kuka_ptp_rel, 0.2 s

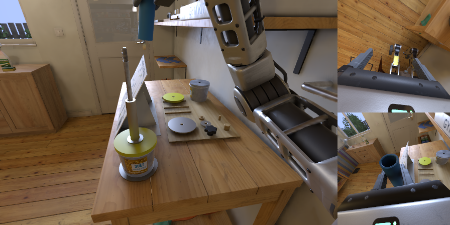R joints 90 23 -31 102 34 -104 -140, 542 -164 461, 94 7 -34, 4 -99 -11, 35. L joints 110 57 -79 122 -65 107 -109, 326 209 220, 0 0 -100, 0 -100 0, 110. Torso joints 337. Base. Camera 123 -36 417, 80 -35 -48, -40 -92 0

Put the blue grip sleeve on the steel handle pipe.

R: PTP_REL {A1 2.24, A2 1.21, A3 -3.50, A4 -0.14, A5 8.09, A6 2.80, A7 -0.42}
R: GRIP(0.0)
L: PTP_REL {A1 -0.56, A2 0.29, A3 -0.28, A4 0.62, A5 -0.61, A6 -0.57, A7 0.03}
SET_torso({t1 5.2})
